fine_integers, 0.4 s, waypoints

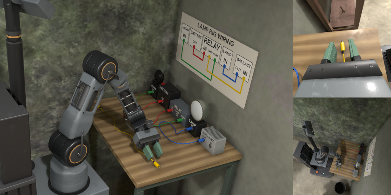R 382 -104 47, -3 -87 -50, -100 4 0, 36. Base. Camera -415 -1026 951, 54 69 -47, 81 -57 10
38204,-10362,4687,15489,-16057,8950,3562,0,0,0

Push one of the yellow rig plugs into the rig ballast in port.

38513,-11275,2949,15523,-16051,8975,3562,21,0,-1
